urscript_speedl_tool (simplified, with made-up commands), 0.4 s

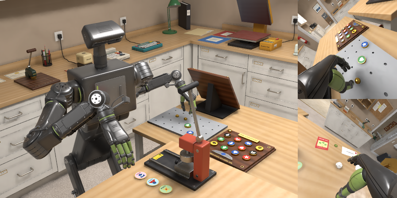R -123 708 1107, 0 100 0, 59 0 -80, 96, tips 15 -12 123, 21 106 124, 4 106 125, -13 107 122, -28 104 102. L 198 944 1960, -1 100 0, -72 0 70, 35, tips 15 -22 124, 23 -72 125, 6 -72 126, -10 -40 66, -21 -39 59. Base. Camera 1822, -2 40 92, 100 4 0

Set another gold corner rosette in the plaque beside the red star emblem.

right: speedl(in_tool([0.000, 0.000, 0.000, 0.00, 0.00, 0.00]), a=5)
right: rq_move(0)
right: set_thumb([0.000, 0.000, 0.000])
right: set_index([0.000, 0.000, 0.000])
right: set_middle([0.000, 0.000, 0.000])
right: set_ring([0.000, 0.000, 0.000])
right: set_little([0.000, 0.000, 0.000])
left: speedl(in_tool([0.004, 0.023, 0.027, 0.00, 0.00, 0.00]), a=5)
left: rq_move(163)
left: set_thumb([0.000, 0.000, 0.000])
left: set_index([0.000, 0.000, 0.000])
left: set_middle([0.000, 0.000, 0.000])
left: set_ring([0.000, 0.000, 0.000])
left: set_little([0.000, 0.000, 0.000])
set_base([0.000, 0.000, 0.000])
